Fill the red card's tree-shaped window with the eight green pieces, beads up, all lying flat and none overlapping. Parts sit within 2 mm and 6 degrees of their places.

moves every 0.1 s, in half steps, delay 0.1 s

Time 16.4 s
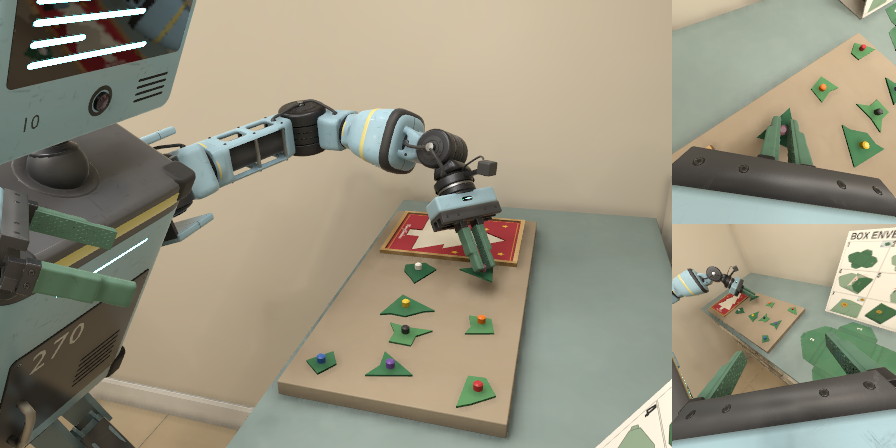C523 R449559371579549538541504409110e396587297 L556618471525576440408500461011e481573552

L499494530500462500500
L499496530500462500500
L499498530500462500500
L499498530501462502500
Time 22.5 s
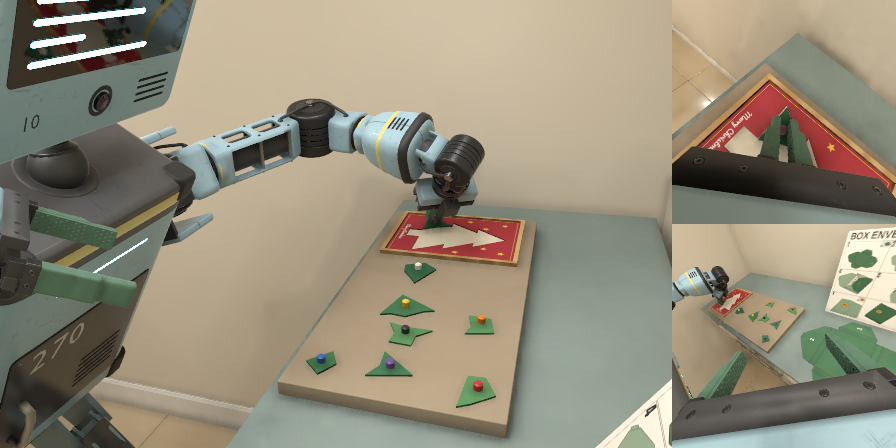C523 R449559371579549538541504409110e396587297 L547624541490576565599501514011e487572545

L500504504
hold
L501502502
hold
hold
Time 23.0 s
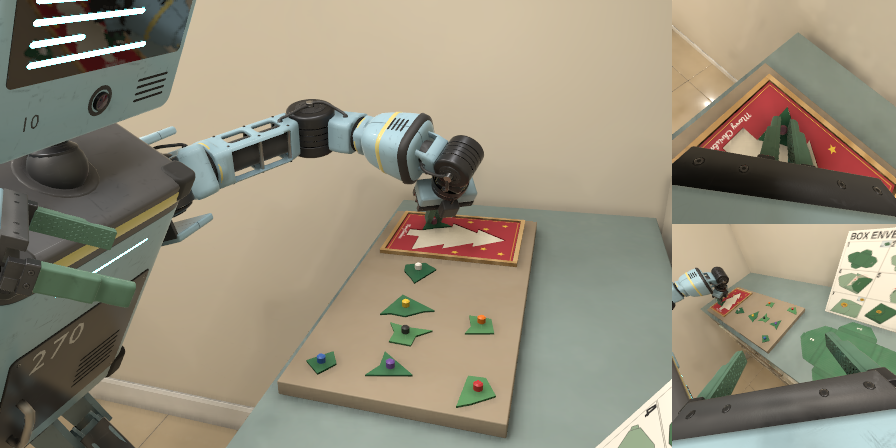C523 R448559371579549538541504409110e396587297 L547624542490576564599501514011e487573545

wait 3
L501502502500500500510
L501502502500500500508
hold
hold
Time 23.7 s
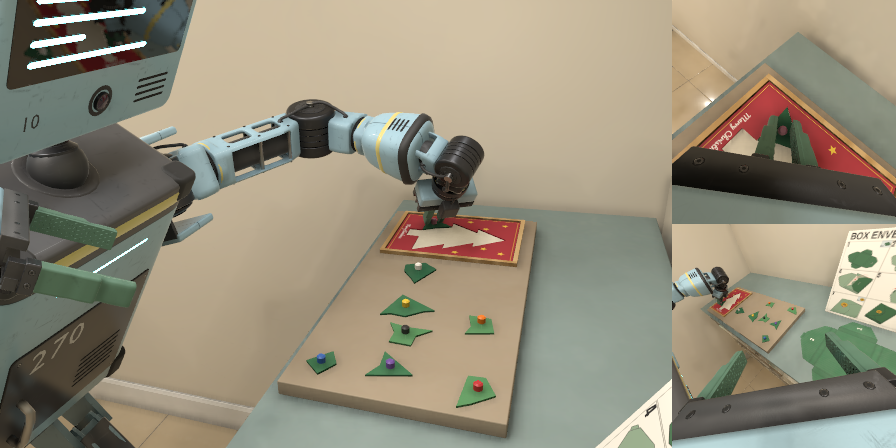C523 R449559371579549538541504409110e396587297 L547625542490576564599501514019e487573546

L499488492500502500500e499490498
L497468482500504500500e499478496
L494458455500508500500e505480490
L489466421500514500500e512486480
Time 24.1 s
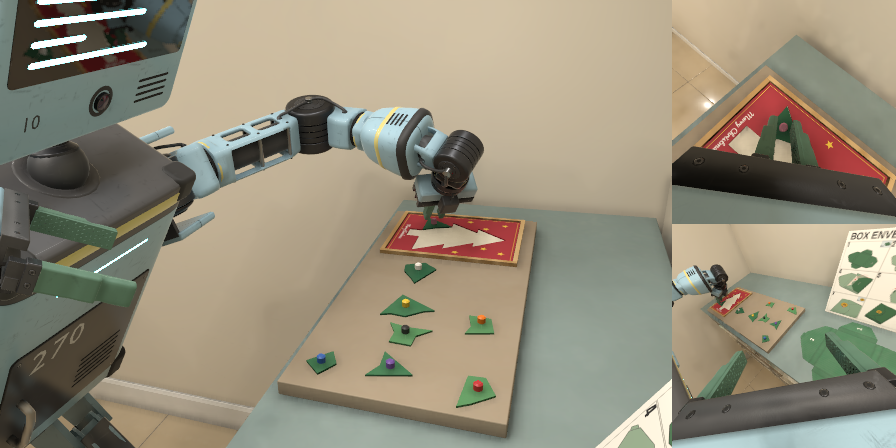C523 R449559371579549538541504409110e396587297 L546619537492576565599501511019e487569545

L489480397502520499509e519480467
L488488391502520499500e523468455
L488490391500520500500e524470450
L486492392500520500500e526478445
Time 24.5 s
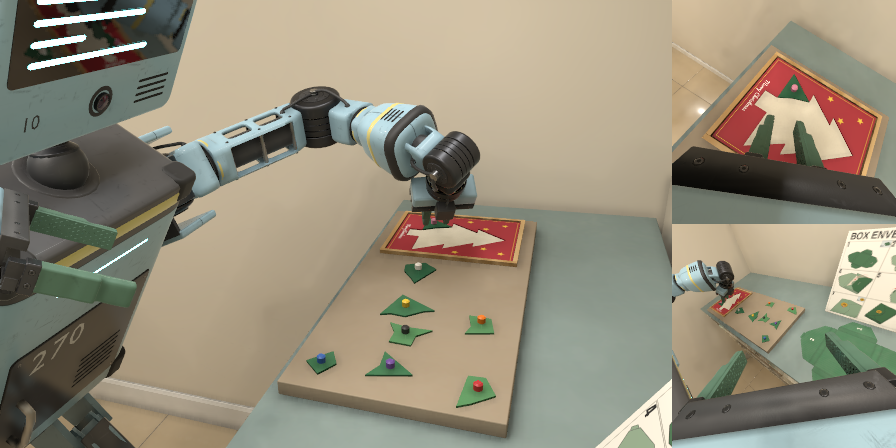C523 R449559371579549538541504409110e396587297 L543616514503575566600501496028e492564535

L486494392500522500500e524472439
L488494389500522500500e523468431
L488496389500520500500e522480429
L488498389500520500500e517474423
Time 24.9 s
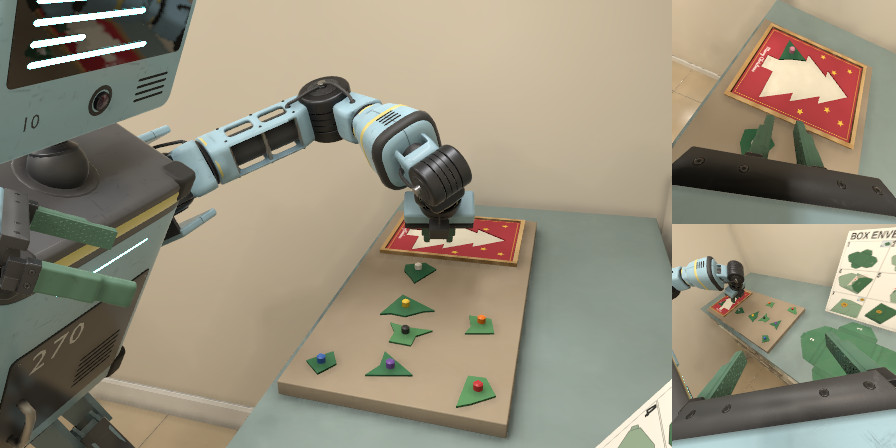C523 R449559371579549538541504409110e396587297 L541614490513575565598500479028e497558521

L488498391500522500500e513470416
L488496389500522500500e510478415
L488500389500520500500e510492415
L488502389500520500500e506494414
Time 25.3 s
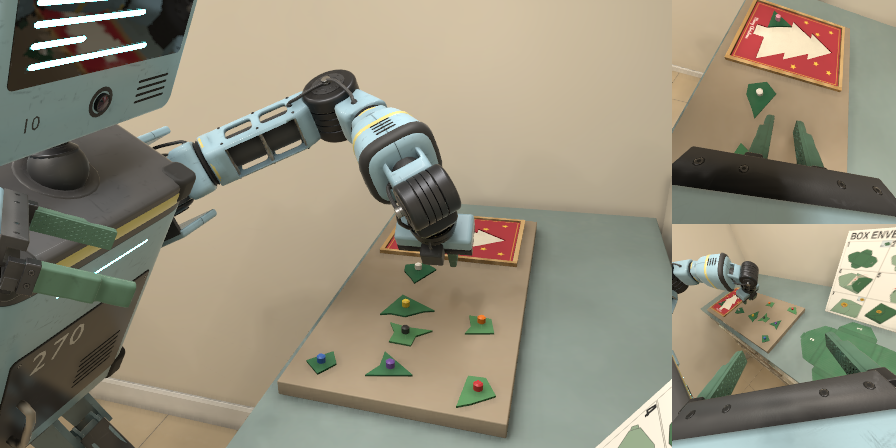C523 R448559371579549538541504409110e396587297 L538614469522575563594501466028e499554507

L489502388500522500500e495482408
L489502388500522500500e488484408
L488500389499522498500
L488504389499522498500
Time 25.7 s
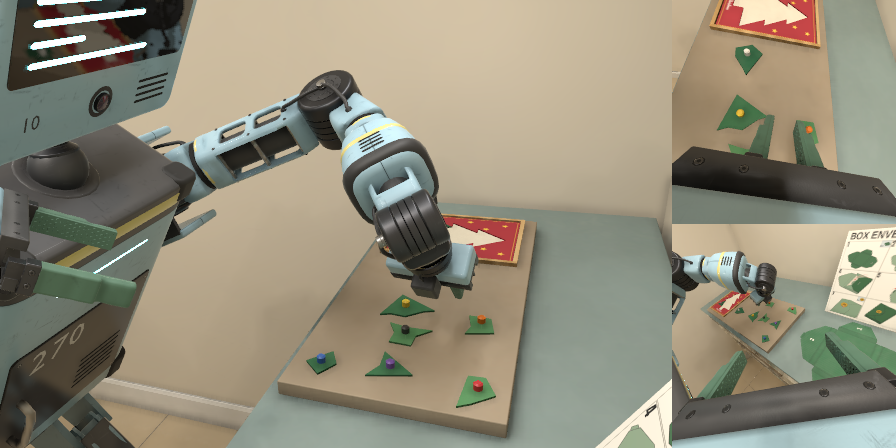C523 R448559371579549538541504409110e396587297 L535615441534574558586500449028e498552481

L490504390500522500500
L490504390500524500500
L491506388499524498500
L491510388499522498500
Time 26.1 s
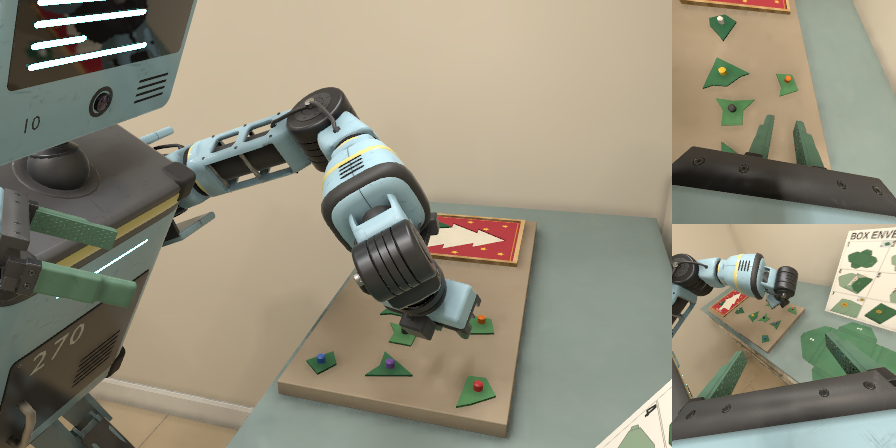C523 R449559371579549538541504409110e396587297 L533616416543574551576500435028e494556462

L496512405500520500500
L503514430500516500500
L507514461499510498500
L506510487
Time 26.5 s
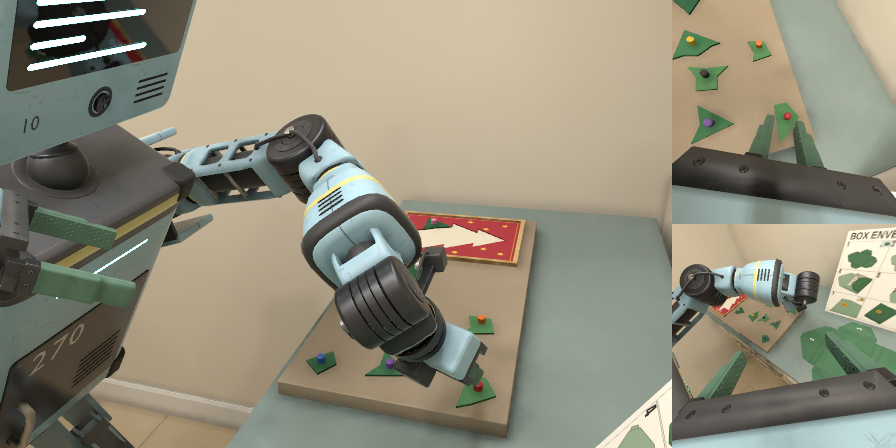C523 R449559371579549538541504409110e396587297 L533619400549574546568500427028e489562449

hold
hold
hold
hold
hold
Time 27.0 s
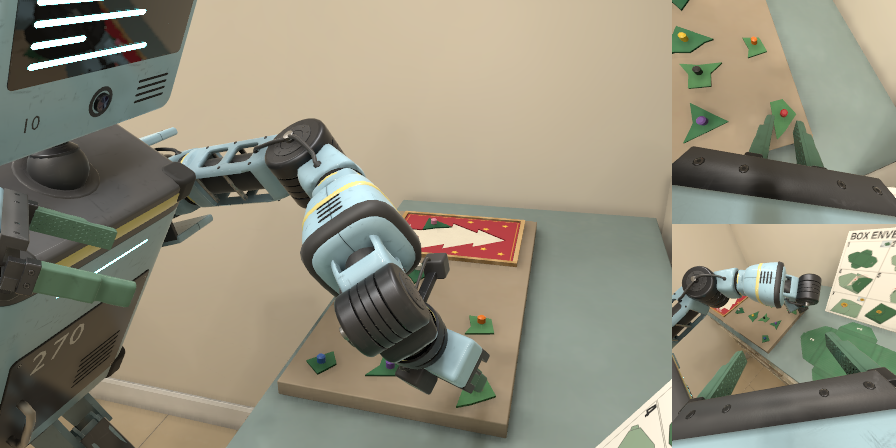C523 R449559371579549538541504409110e396587297 L534619400550574546568500427028e489562449

hold
L511510511
L521520520
L526526524
L525526520
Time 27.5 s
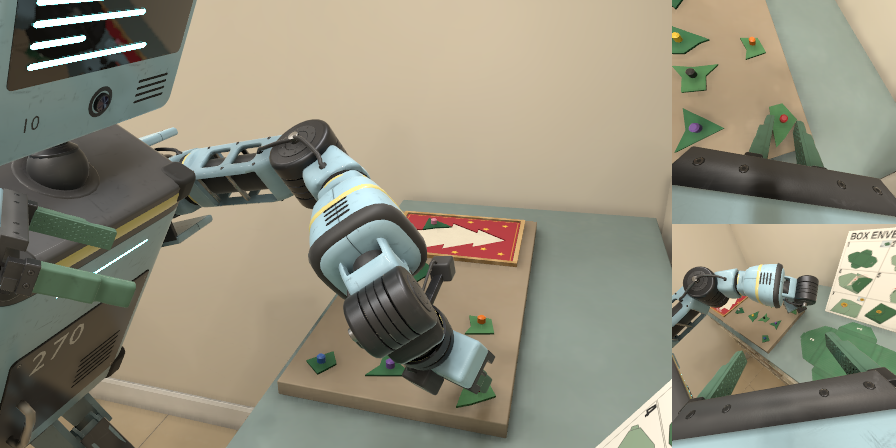C523 R449559371579549538541504409110e396587297 L537622404550574546568500427028e491563451

L516518513
L507508508
L503504503
hold
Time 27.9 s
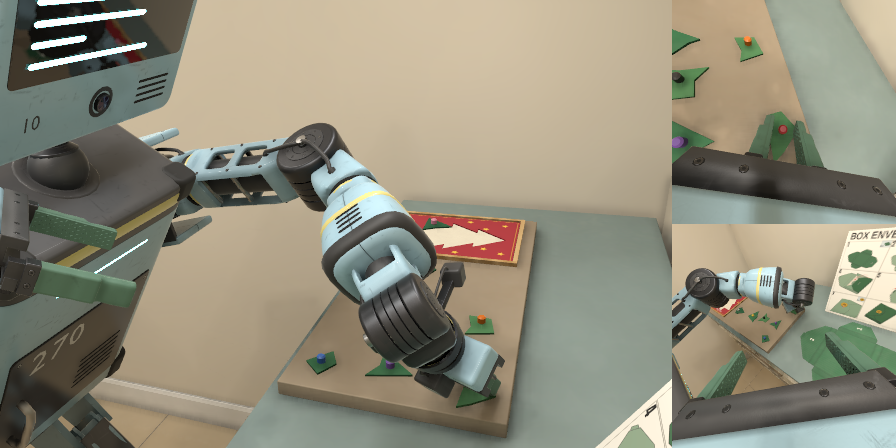C523 R449559371579549538541504409110e396587297 L539625406550574546568500427028e492565453

hold
L498500501500500500472
hold
L500498500
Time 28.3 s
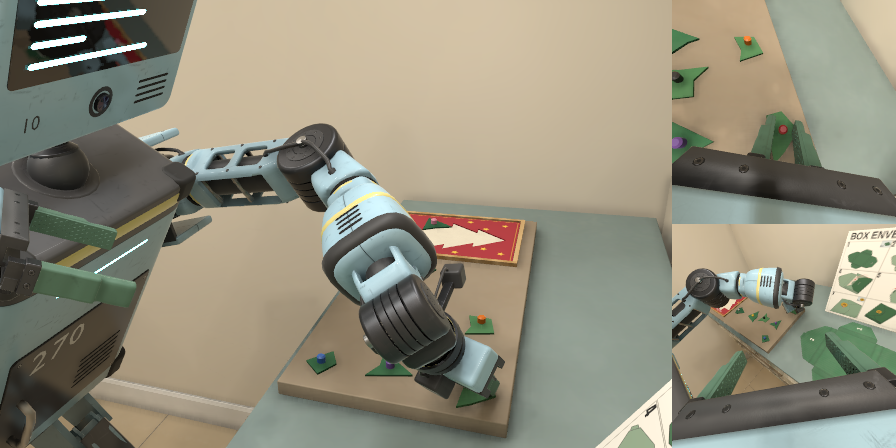C523 R449559371579549538541504409110e396587297 L539625406550574546568500427012e492565453

hold
hold
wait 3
L501482508500506500500
L504464522500512500500
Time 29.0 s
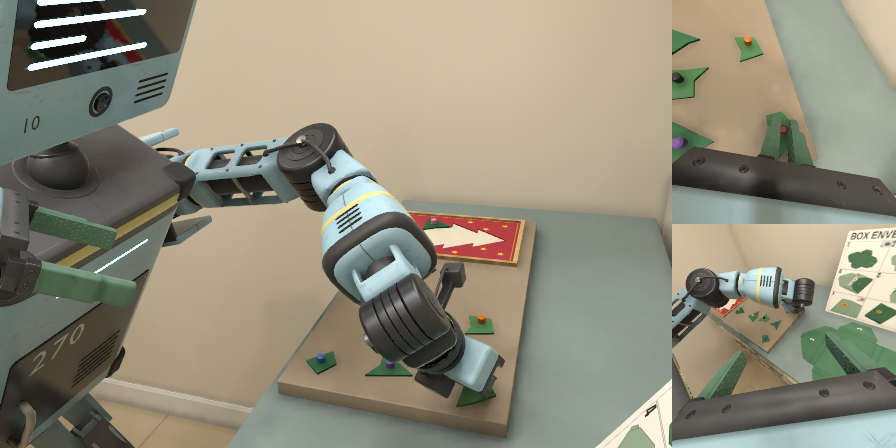C523 R449559371579549538541504409110e396587297 L539625406550574546568500427011e492565453

L511466545500522500500e519450566
L514480565500532500500
L515488573500536500500
L515492573501536502500
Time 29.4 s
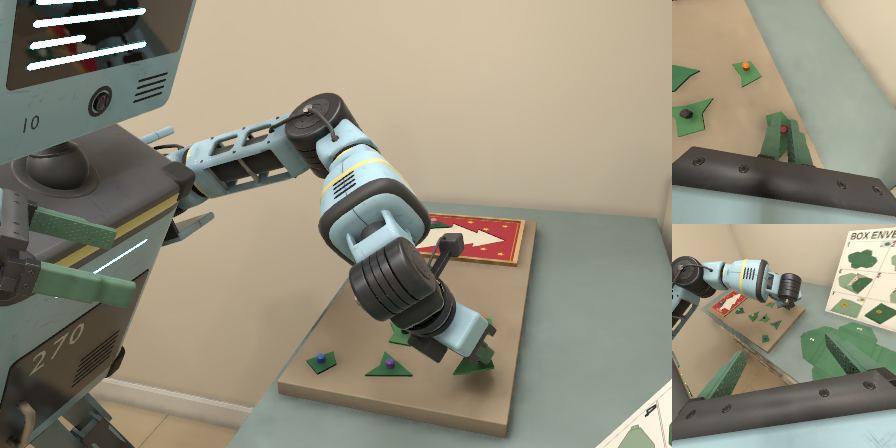C523 R448559371579549538541504409110e396587297 L541619415557574537555500416011e496555467

L515492573501536502500
L515494573500536500500
L513496574500536500500e503504621
L513498574500536500500e499520625
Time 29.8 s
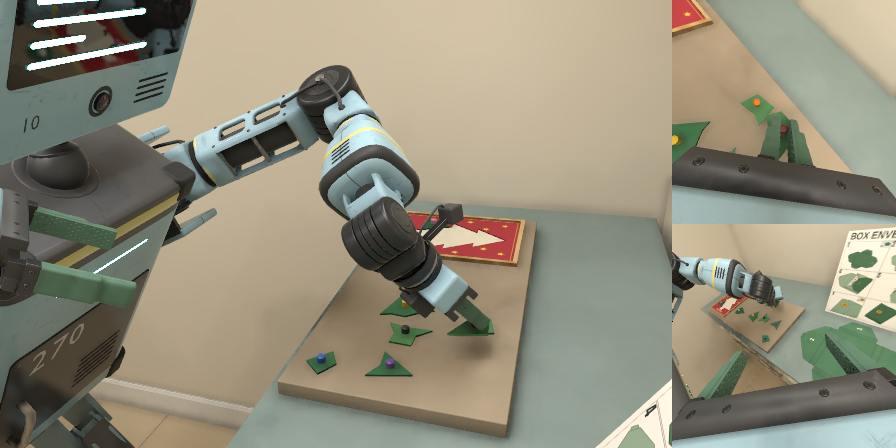C523 R449559371579549538541504409110e396587297 L544617431564574519529500404011e499550492

L513498574500536500500e492534630
L513496574500538500500e480538627
L515496573500538500500
L513500572500536500500e460538614
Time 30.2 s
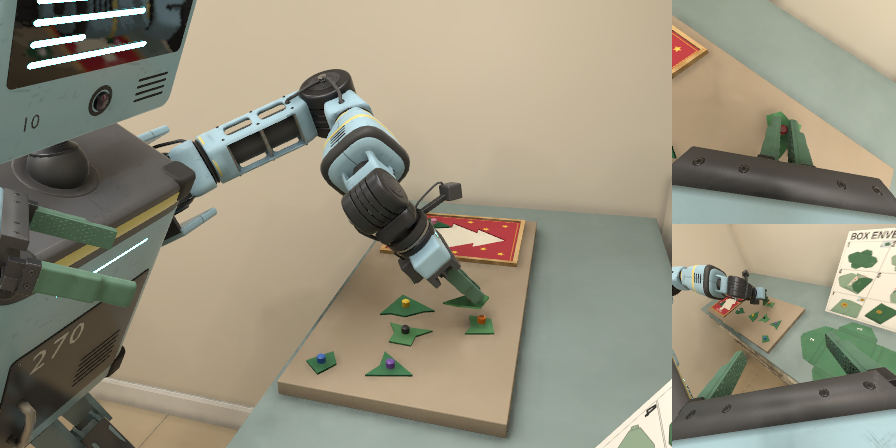C523 R449559371579549538541504409110e396587297 L547616449567574498498499400011e494558527

L513500572500536500500e452546610
L513498574502538499500e445548602
L513498574500538500500e440540589
L513500572500538500500e438540579
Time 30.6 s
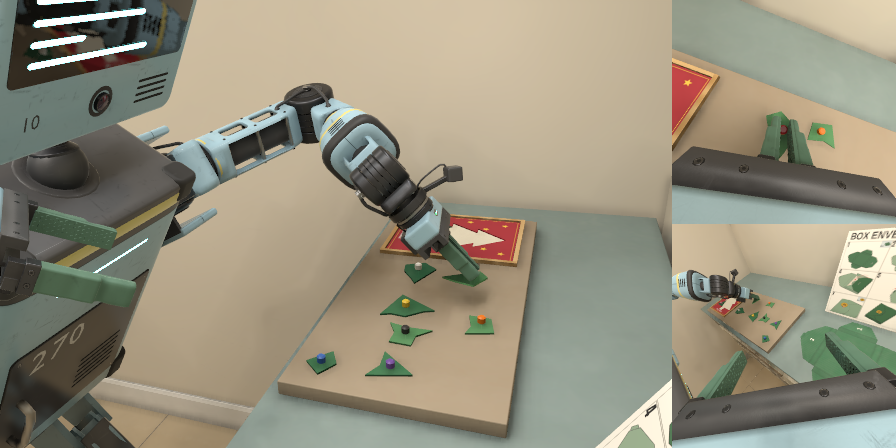C523 R449559371579549538541504409110e396587297 L550616463565574482473499404011e486565544

L513500572500536500500e443544565
L512502575503536501500
L512502575502538499500
L512502575500538500500
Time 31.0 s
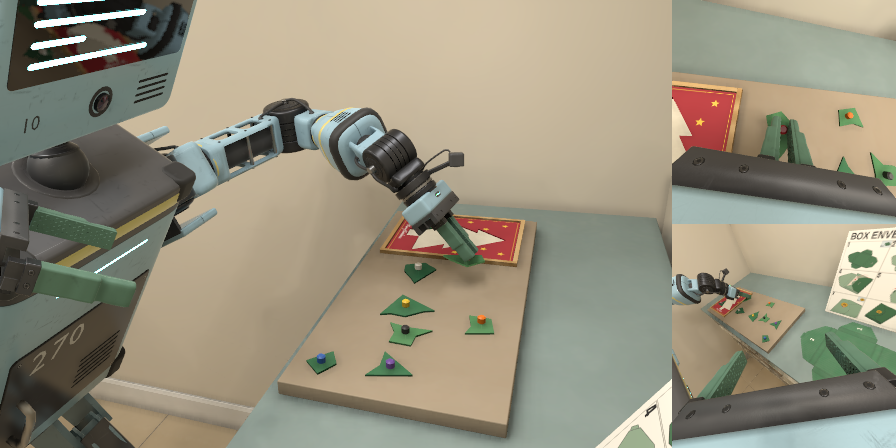C523 R449559371579549538541504409110e396587297 L552616479557574464448499415011e473574559

L512502575500538500500
L511500573502538499500
L511502573502538499500
L510502571500538500500
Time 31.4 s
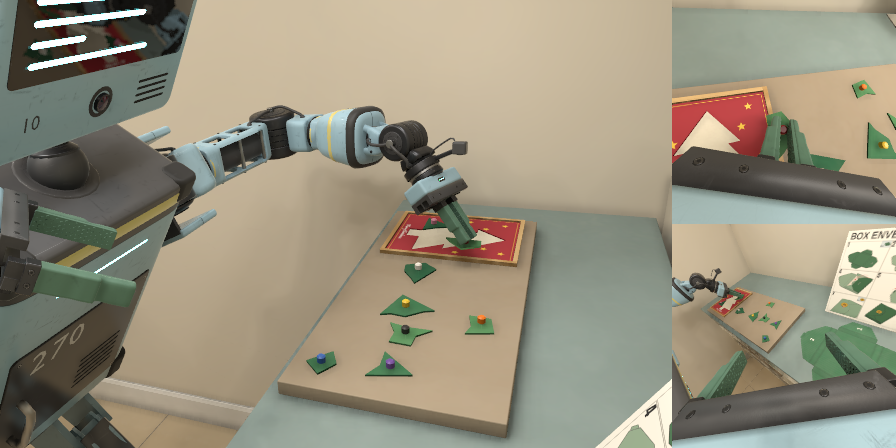C523 R449559371579549538541504409110e396587297 L555616496545574450426499433011e466579565

L511504573500538500500
L511504573502540499500
L510506571502540499500
L509508569500536500500
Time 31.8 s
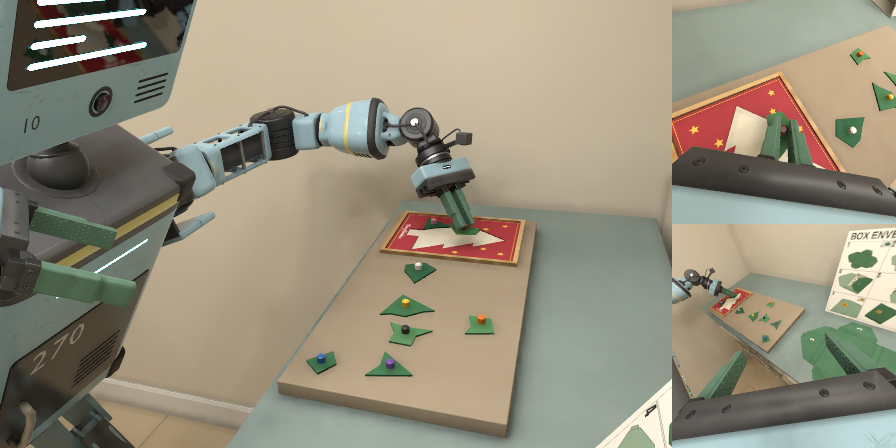C523 R449559371579549538541504409110e396587297 L557617512528574439410499457011e467579564

L510510558500530500500
L506514545502524499500e535490469
L503516525502514499500e521492481
L501516508
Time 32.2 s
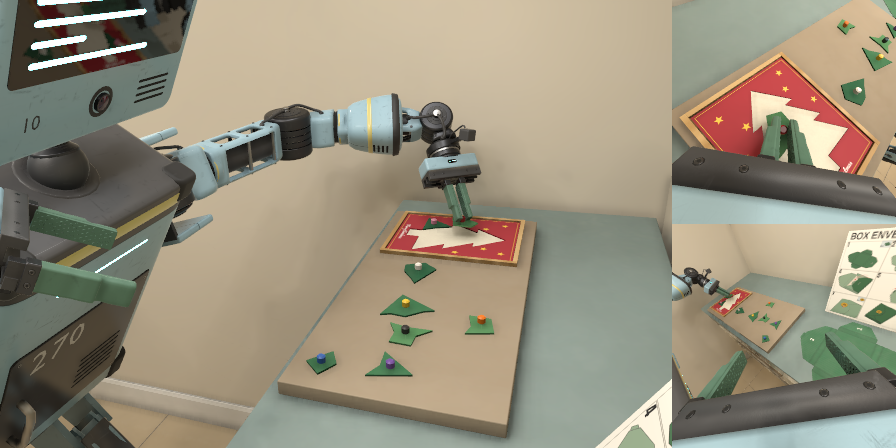C523 R449559371579549538541504409110e396587297 L559619525513574434402498479011e475577558

L501514502
L502510499
hold
L500502500
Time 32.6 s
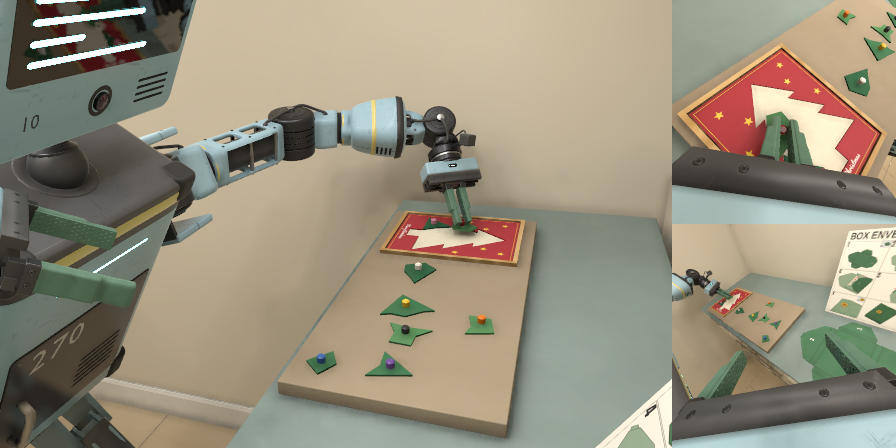C523 R449559371579549538541504409110e396587297 L559622526512574434402499481011e476577557

hold
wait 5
L500502500
L500506500
L500508500
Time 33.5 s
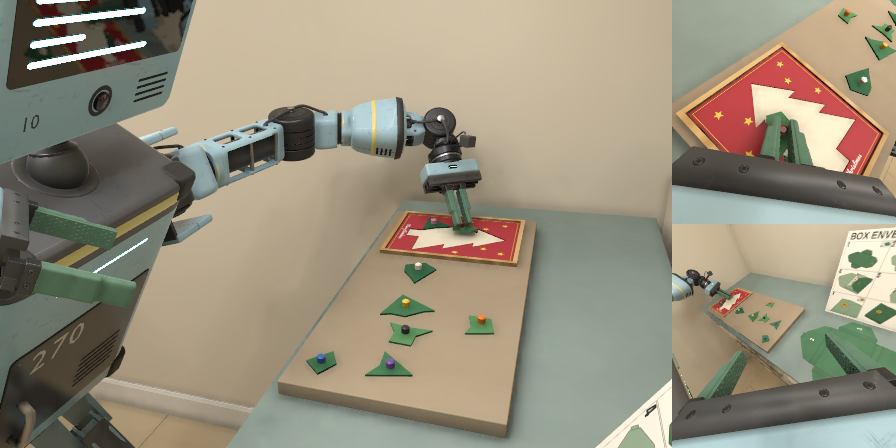C523 R449559371579549538541504409110e396587297 L559623526512574434402499481011e476578557

L500506500
L500504500
L500504500
L500504500
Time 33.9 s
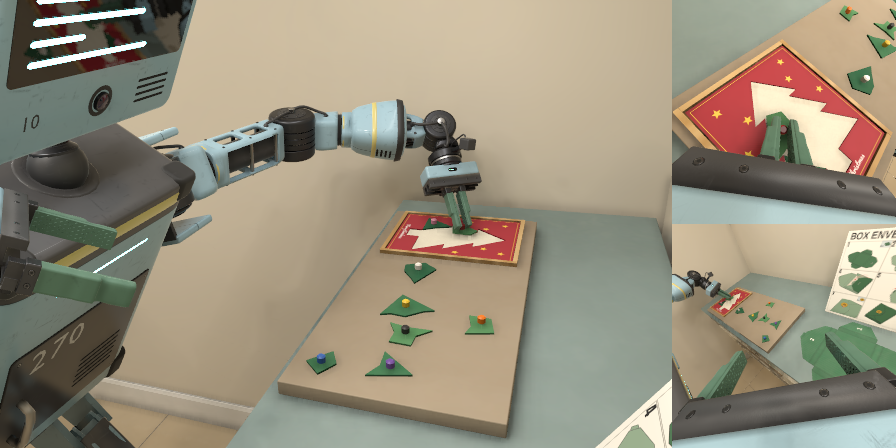C523 R449559371579549538541504409110e396587297 L559624526512574434402499481011e476578557

L501504504
L500504506
hold
hold
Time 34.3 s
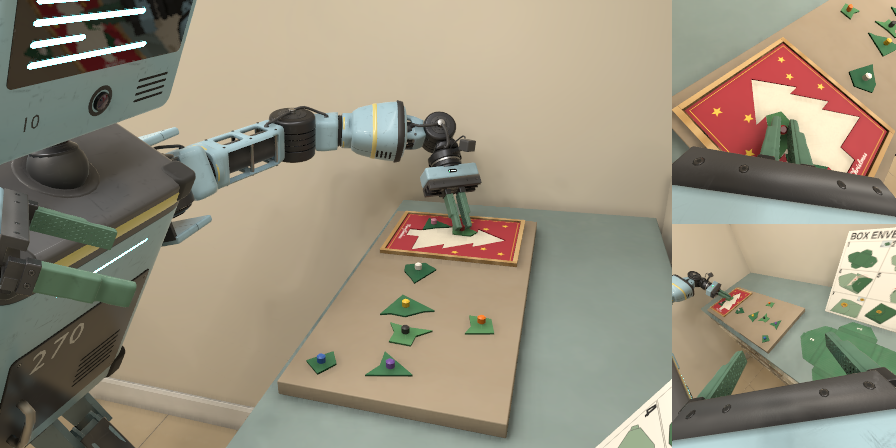C523 R449559371579549538541504409110e396587297 L559624527512574434402499481011e476578557

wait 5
L500500500500498500510
L500500500500498500508
hold
hold
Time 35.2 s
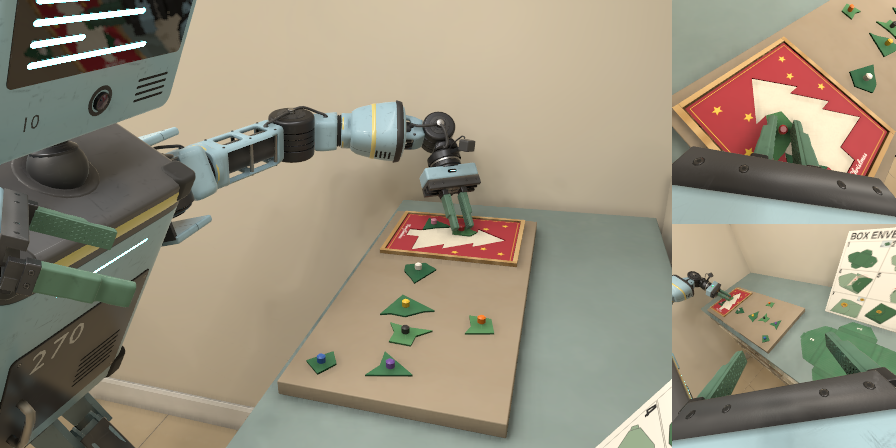C523 R449559371579549538541504409110e396587297 L559624527513574434402499480019e476578557

L498488494500502500500
L491466486
L474458465500506500500
L450466438498510501500
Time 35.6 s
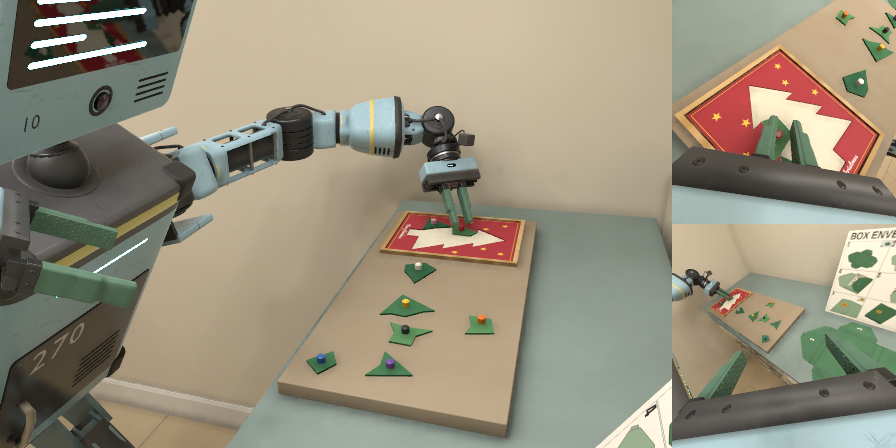C523 R449559371579549538541504409110e396587297 L557619523511574434402499482019e473577559

L438476417496512500509
L434486412497514499500
L433490410497514499500
L433492408496514500500
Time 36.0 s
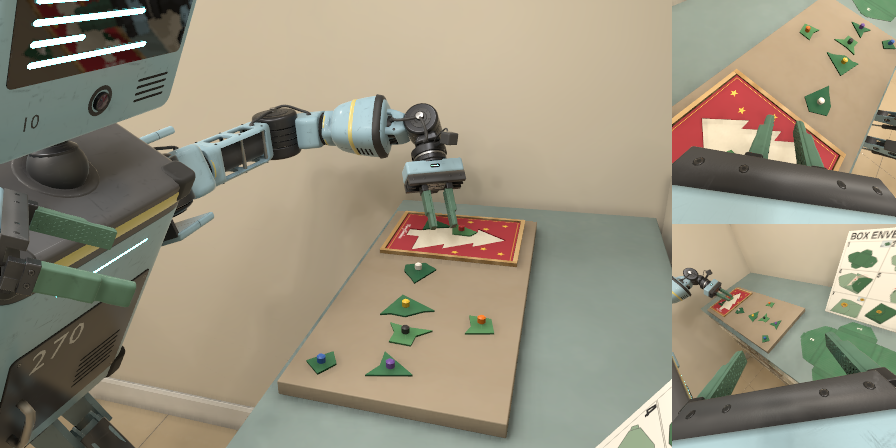C523 R449559371579549538541504409110e396587297 L543615504505573432400500492028e466579565

L433496408496514501500
L433498410496514501500
L433498410496514500500
L433498410496514500500
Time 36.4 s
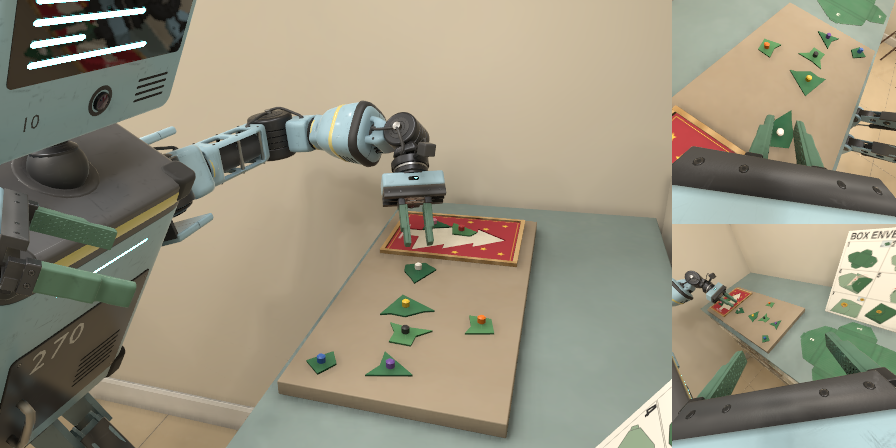C523 R449559371579549538541504409110e396587297 L528614484498571430400499502028e465580565

Re499500498 L433498410496514500500e514488491
L433502410496514501500
L435500409497514499500
L435504409498514501500
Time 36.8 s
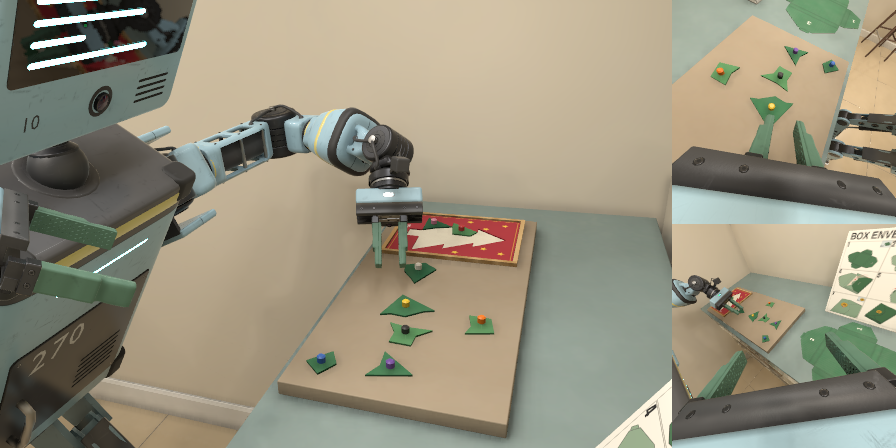C523 R449559371579549538541504409110e396587297 L515614467492570429401499511028e467578564

L435504409496514501500
L435506409496512500500
L435508409496512500500e546478457
L437510408496512501500e552474446
